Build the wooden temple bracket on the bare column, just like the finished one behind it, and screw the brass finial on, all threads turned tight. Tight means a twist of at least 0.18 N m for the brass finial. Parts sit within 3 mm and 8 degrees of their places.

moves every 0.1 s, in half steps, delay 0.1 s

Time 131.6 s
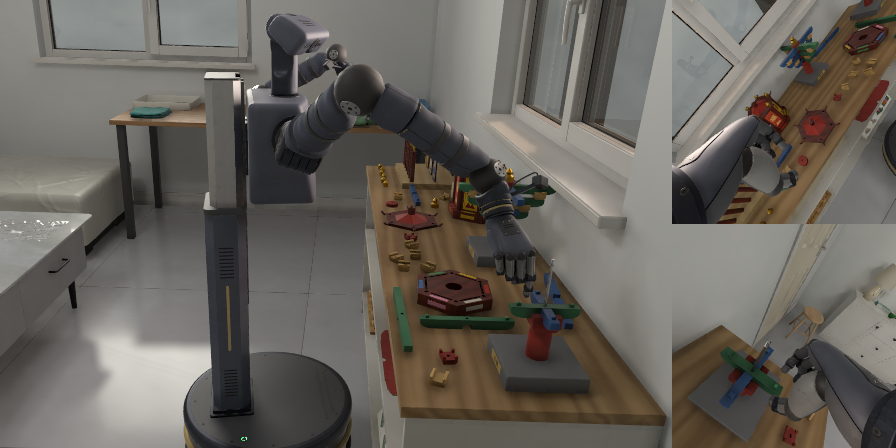C520 R587624516519598503521499402023t515520624i514573626m506544572r490541564l479539557e502535532 L520590762500600500409500542021t515478624i515428625m507456574r490460566l478461559e433581786

R457548565504466492500m500500502r500500501
R467546577504466492500i500499500
R473536583506464492500
R479528587506464492500
R482524589506464492500e489524485
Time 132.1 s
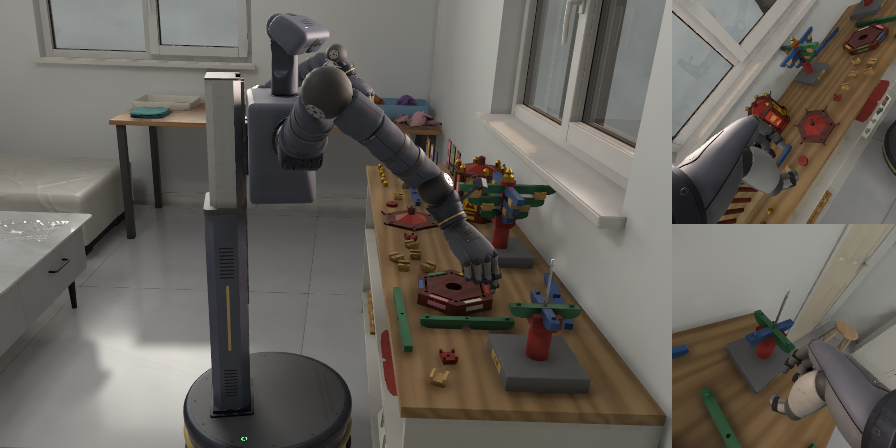C520 R577634537525596515552500415022t515521624i515572626m506544574r490540566l479539560e493540526 L521590762500600500409500542021t515478624i515428625m507456574r490460566l478461559e433581786

R486524589506464494500e495526485
R486522589506464494500e499532484
R487518591508464493500e501536483
R489516591509464495500e505540484
R491514590509464495500e509544484
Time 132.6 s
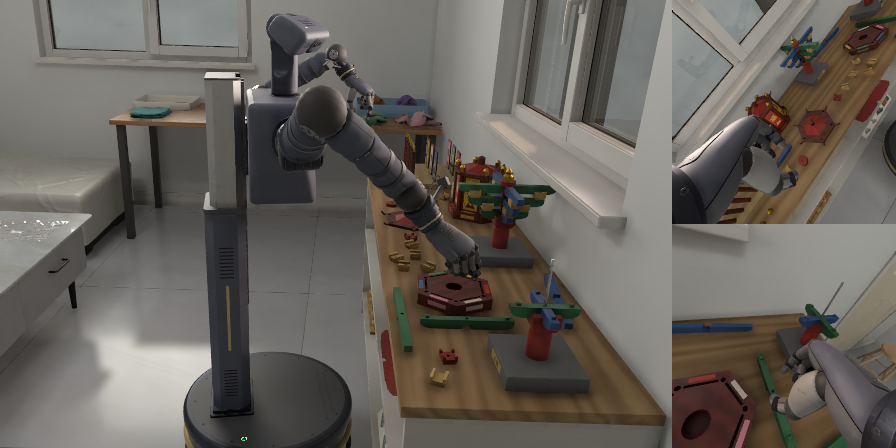C520 R573640562523593529578500437022t515521624i515572626m506544574r490540566l479539560e493549522 L521590762500600500409500542021t515478624i515428625m507456574r490460566l478461559e433581786

R491514592509464495500e514548485
R492514594509464495500e516556484
R492514594509466497500e521566487
R492512594509466497500e518578485
R492512594509464497500e507614485
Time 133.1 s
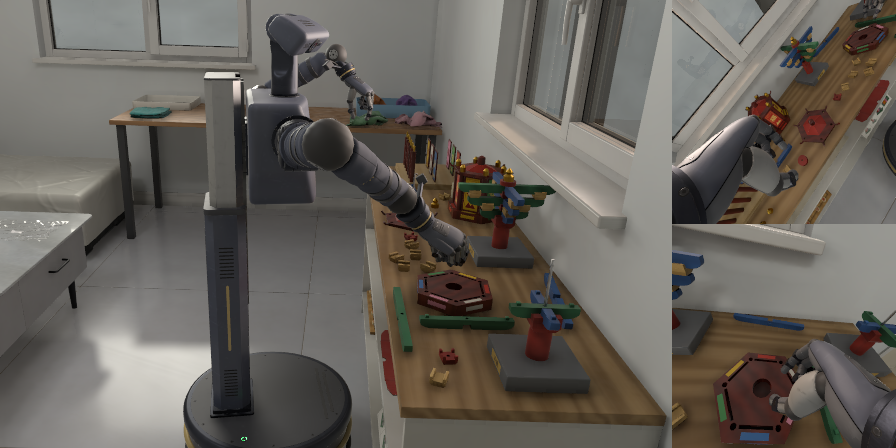C520 R570644588515589543594500467022t515521624i515572626m506544574r490540566l479539560e498566518 L521590762500600500409500542021t515478624i515428625m507456574r490460566l478461559e433581786

R493512591510464499500e490664491
R495512590512466498500e488684508
R496510594512464498500
R495510597510462499500
R496510599509462501500
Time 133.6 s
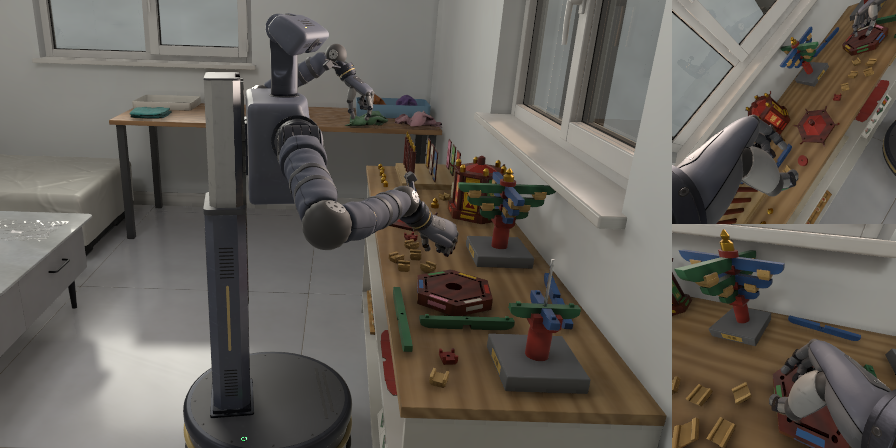C520 R568646614500584554600500500022t515521624i515572626m506544574r490540566l479539560e499608522 L521589762500600500409500542021t515478624i515428625m507456574r490460566l478461559e433581786

R495512597509464501500
R494512595509466501500
R491512598507476502500
R491512604504486501500
R492514606502492499500
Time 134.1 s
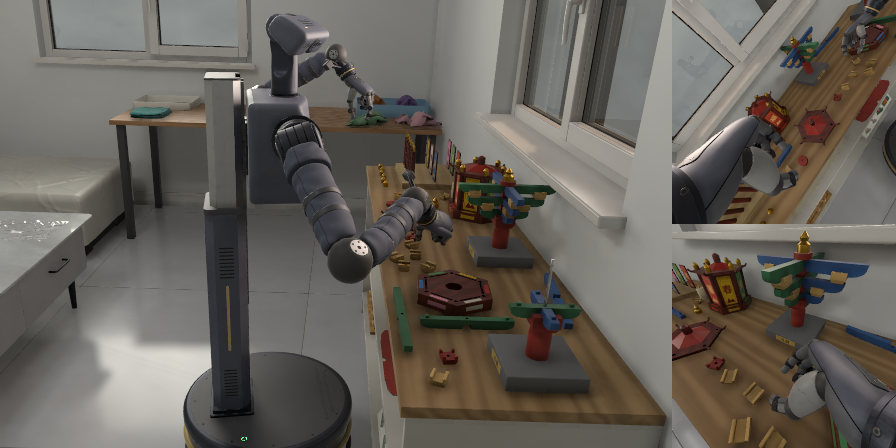C520 R565649642482580557596501529022t515521624i515572626m506544574r490540566l479539560e513630540 L521589762500600500409500542021t515478624i515428625m507456574r490460566l478461559e433581786

R492514606
R489514605
R489518603
R490520601
R492522594e517530587
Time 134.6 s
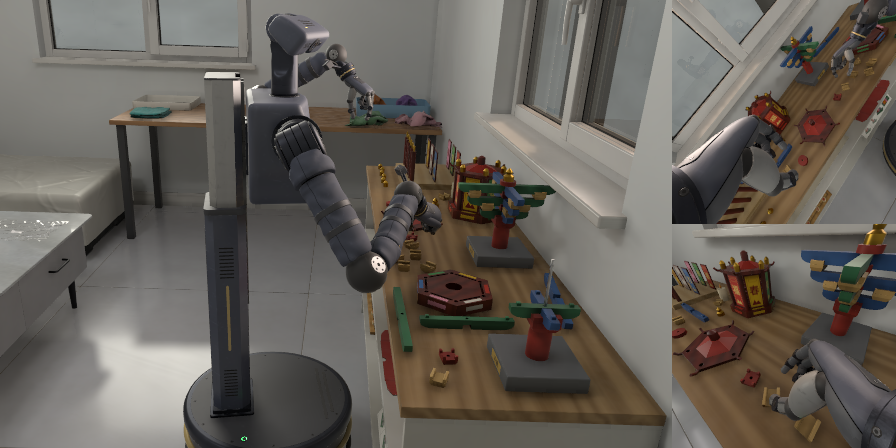C520 R562654671481580557595500531022t515521624i515572626m506544574r490540566l479539560e521645567 L521590762500600500409500542021t515478624i515428625m507456574r490460566l478461559e433581786

R494526574e508520567
R495526553e499516547
R498516526
R500506506
hold
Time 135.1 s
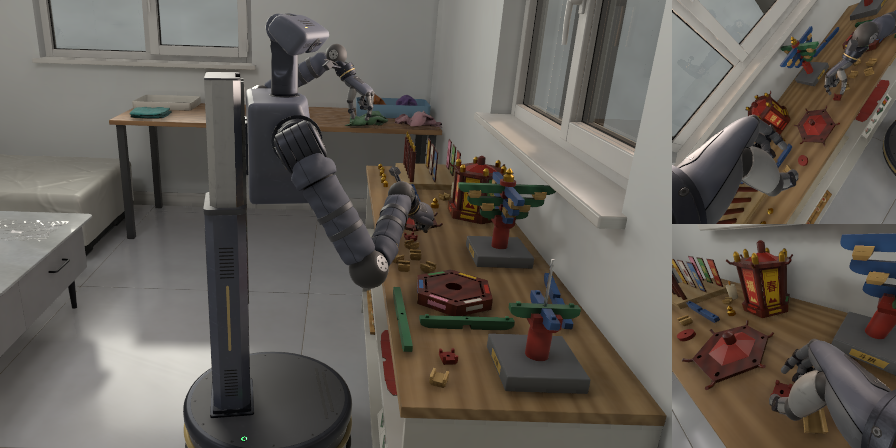C520 R561659686481580557595500531022t515521624i515572626m506544574r490540566l479539560e522648578 L521590762500600500409500542021t515478624i515428625m507456574r490460566l478461559e433581786

hold
hold
R501504502
R501512502500502500500
R501524502
R502530499
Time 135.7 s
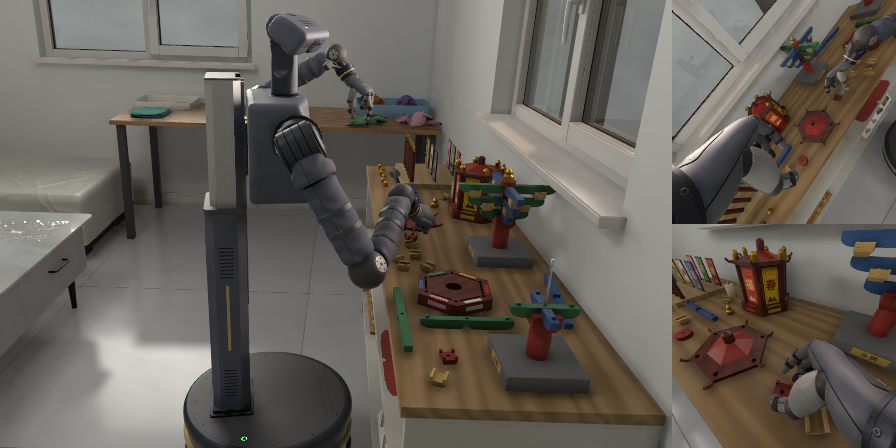C520 R561662686482580558595500530022t515521624i515572626m506544574r490540566l479539560e520649578 L521590762500600500409500542021t515478624i515428625m507456574r490460566l478461559e433581786

R502528499
R500522500
R500518500
R500512500
R499508498
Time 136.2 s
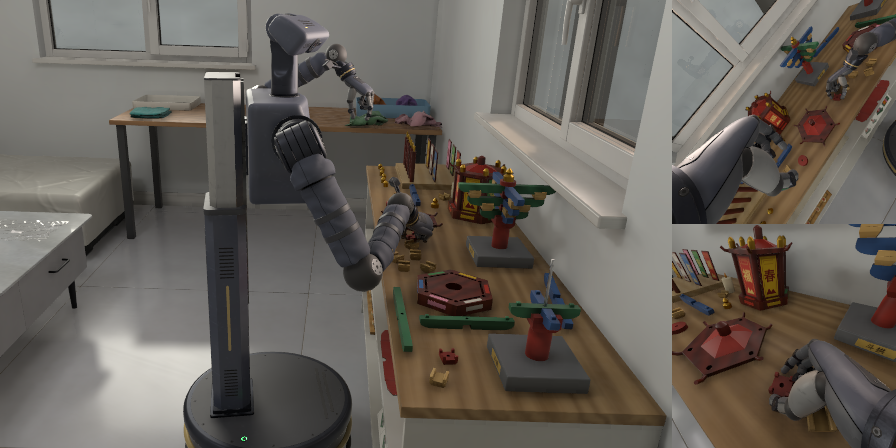C520 R562668686482580558595500530022t515521624i515572626m506544574r490540566l479539560e518651578 L521590762500600500409500542021t515478624i515428625m507456574r490460566l478461559e433581786

hold
R500502500
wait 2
Rt500504500i500495500
Rt500505500i500494500
Rt500505500i500494500
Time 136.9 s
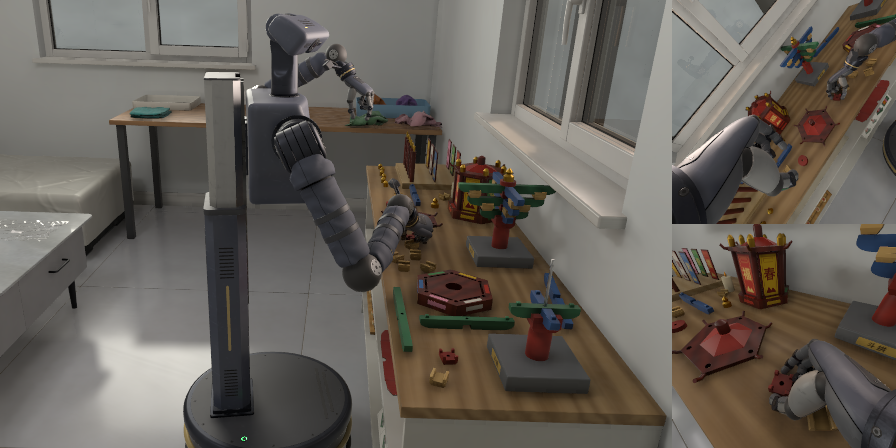C520 R562669686482580558595500530018t515524624i515569626m506544574r490540566l479539560e518651578 L521590762500600500409500542021t515478624i515428625m507456574r490460566l478461559e433581786

Rt499500500i500498500
Rt500504499i501494498m500500499l500500499
Rt500509498i501490497m500500497r500500497l500500498
Rt500510497i501490497l501500497
Rt500507499i500495499m500500497r500500497
Rt500505499i500496499m500500497r500500497l501500497
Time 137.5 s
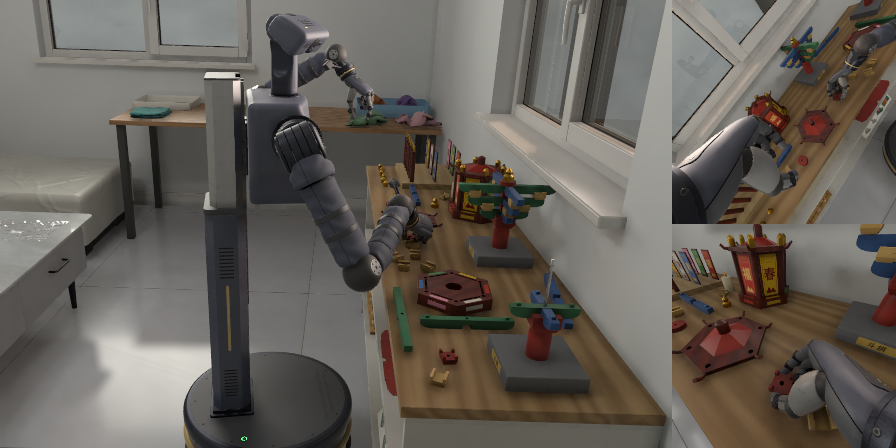C520 R562669686482580557595500530016t515524624i515567625m506544572r490540563l479539557e518651578 L521590762500600500409500542021t515478624i515428625m507456574r490460566l478461559e433581786

Rm500500497
R501496497i501495499m500500497r500501498l500501498
R507476489500504500500
R516452478502510499500
R528440457502518499500
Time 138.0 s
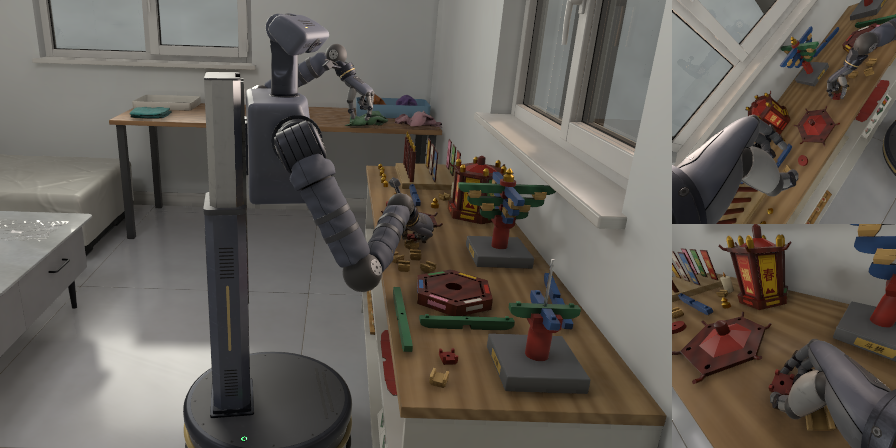C520 R563665685483580558596500528016t515524624i515568625m507544567r490541560l479540554e519650577 L521590762500600500409500542021t515478624i515428625m507456574r490460566l478461559e433581786

R538440438500524500500e511484471
R547446427500528500500e509482465
R549454422500530500500e505484465
R551460419500530500500
R550464417500530500500t501506499i501494499m500500499r500501499
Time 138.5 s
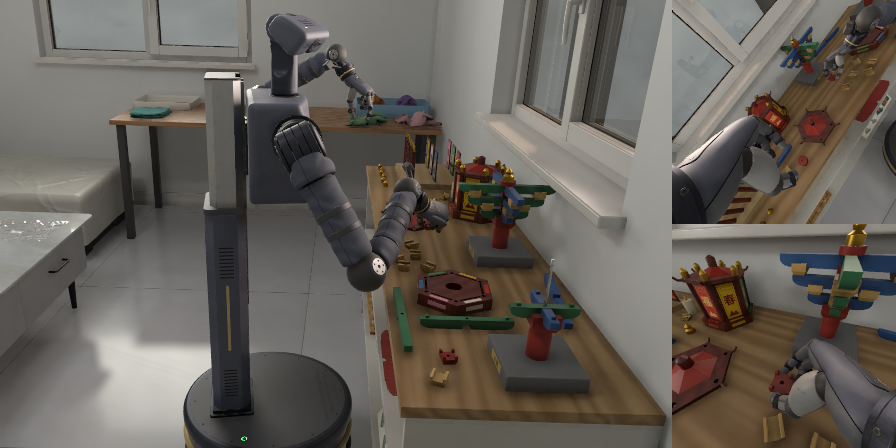C520 R575651666498579561600500503016t515524624i515568625m507544567r490541560l479540554e520646568 L521590762500600500409500542021t515478624i515428625m507456574r490460566l478461559e433581786

R545466415500530500500t501507499i501493499m500501498r500501498l500501499
R540466412500530500500t501506499i501494499
R534466408498530501500t500505499i500495499
R530466407498530501500t500506499i500494499e496476457
R527466406500530500500m500499501
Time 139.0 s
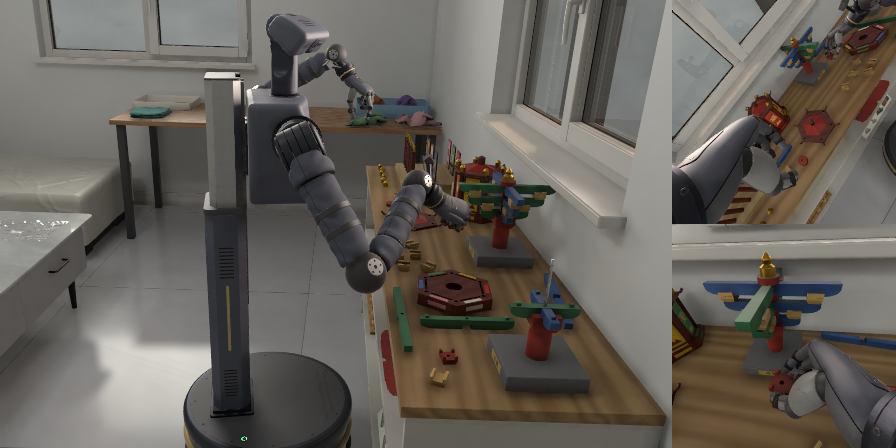C520 R587641642515580559597500475017t515524624i515568625m507545565r490542558l479541553e519641557 L521590762500600500409500542021t515478624i515428625m507456574r490460566l478461559e433581786

R525466405500530500500t501505499i501495499
R521466406500528500500t500505499r500500501
R518466405500530500500t500506499i501493499
R516468404500530500500t500505499i500495499e486474460
R514468404500530500500i501494499e486470460
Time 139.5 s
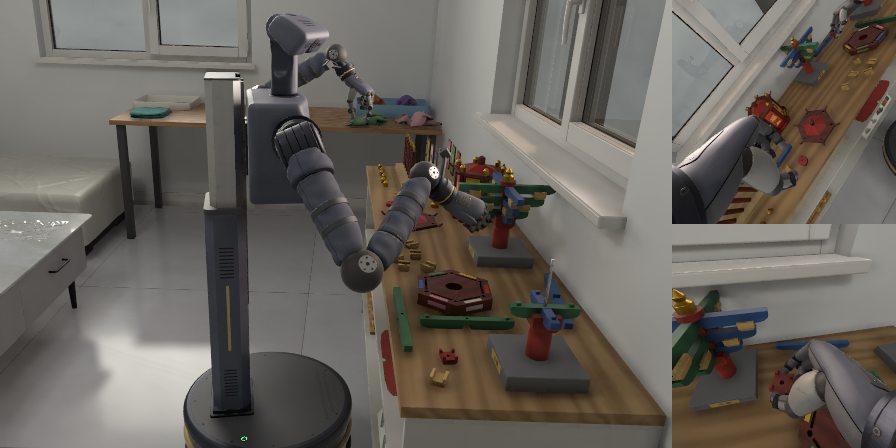C520 R594632616531579553586500449016t515525624i515568626m507544566r490542559l479541553e515635546 L521590762500600500409500542021t515478624i515428625m507456574r490460566l478461559e433581786

R514468404498530501500i501495499
R511468403498530501500
R509468404500530500500i501494498
R509466404500530500500
R509468402500530500500
